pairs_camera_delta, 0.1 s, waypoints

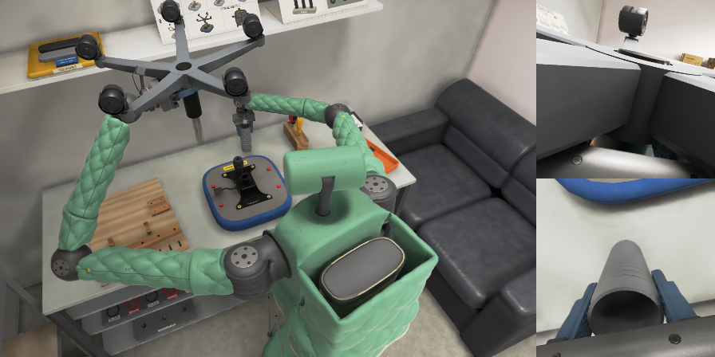R -124 -252 2020, 3 68 74, -93 29 -23, 59. L -220 -287 1109, 87 -42 27, 49 63 -60, 49. Base. Camera 2251, -3 -67 -74

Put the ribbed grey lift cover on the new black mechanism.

R: position x=+0 y=-28 z=-113 rotation rx=+0.2 ry=-0.2 rz=+0.3 grip=-4 | L: position x=+1 y=-2 z=-5 rotation rx=+0.1 ry=+0.0 rz=-0.2 grip=-10 | base forward=+0 left=+0 turn_left=+0.0
